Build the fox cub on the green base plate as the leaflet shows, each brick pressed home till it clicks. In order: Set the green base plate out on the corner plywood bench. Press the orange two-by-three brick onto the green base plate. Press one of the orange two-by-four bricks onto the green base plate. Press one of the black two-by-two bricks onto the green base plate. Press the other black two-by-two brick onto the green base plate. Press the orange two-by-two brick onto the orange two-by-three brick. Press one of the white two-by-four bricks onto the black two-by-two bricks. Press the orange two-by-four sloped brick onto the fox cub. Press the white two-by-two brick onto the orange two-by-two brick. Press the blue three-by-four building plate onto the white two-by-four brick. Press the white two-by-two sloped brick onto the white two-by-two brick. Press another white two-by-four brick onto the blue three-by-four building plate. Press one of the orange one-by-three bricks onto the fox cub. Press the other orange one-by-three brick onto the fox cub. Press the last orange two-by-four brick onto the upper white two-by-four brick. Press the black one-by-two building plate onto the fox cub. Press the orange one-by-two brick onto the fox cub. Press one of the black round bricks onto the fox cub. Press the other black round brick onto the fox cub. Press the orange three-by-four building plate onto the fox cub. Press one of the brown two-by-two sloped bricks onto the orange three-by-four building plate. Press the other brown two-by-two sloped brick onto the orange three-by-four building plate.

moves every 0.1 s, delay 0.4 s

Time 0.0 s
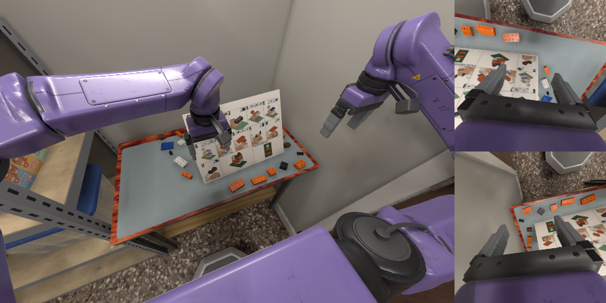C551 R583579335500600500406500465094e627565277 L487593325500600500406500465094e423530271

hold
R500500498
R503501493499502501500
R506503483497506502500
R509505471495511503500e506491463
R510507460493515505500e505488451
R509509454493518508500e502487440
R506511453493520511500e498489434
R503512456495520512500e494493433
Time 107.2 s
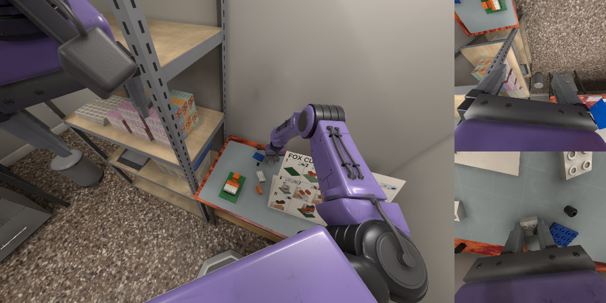C551 R564687383500600500400500497030e562566330 L458536291478596519432499427094e409510229

R491472495500503500500
R476462488500506500500
R462461479500510500500
R449468471499513500500
R442475467499515500500
R438483464499516500500
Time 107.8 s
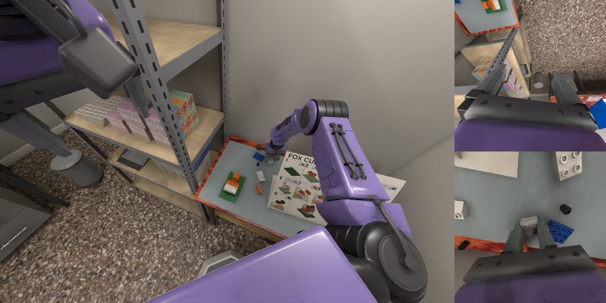C551 R560678380499600501400499501030e560559329 L458536291478596519432499427094e409510229

R436488464499517500500
R436493464499517500500
R438497465499516500500
R443502467500513500500
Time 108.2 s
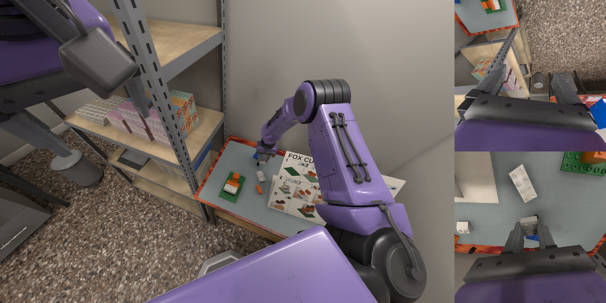C551 R541670370500600501402500519030e548546325 L458536291478596519432499427094e409510229

R451505472500510500500
R463510479500506500500
R476514487500504500500
R488512493
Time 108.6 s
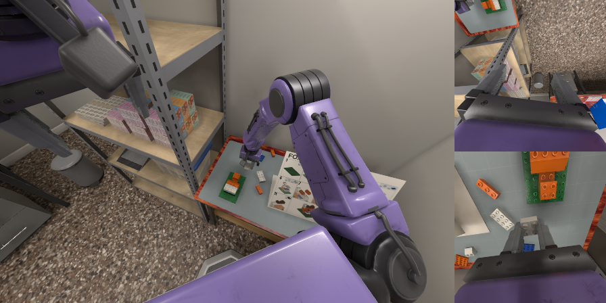C551 R523669359500600500406500534030e531541318 L458536291478596519432499427094e409510229

hold
R499502499
hold
hold
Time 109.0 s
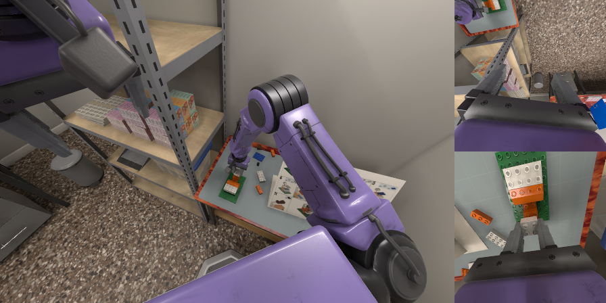C551 R513673353501600500408500540030e523544315 L458536291478596519432499427094e409510229

R500500500
hold
hold
hold
R500501500
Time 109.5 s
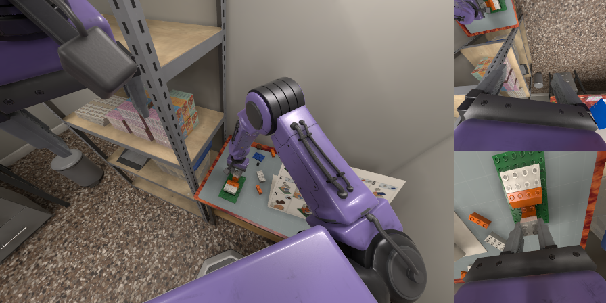C551 R512673353500600500408500540030e523544315 L458536291478596519432499427094e409510229

R500502500
R500503500
R500503500
R500505500
R500507500
R500509500
R500511500
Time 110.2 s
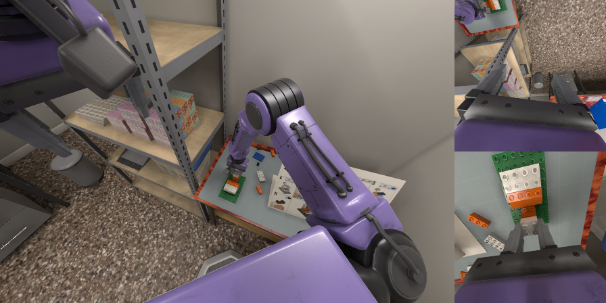C551 R512674353500600500408500540030e523545315 L458536291478596519432499427094e409510229

R500512500
hold
hold
hold
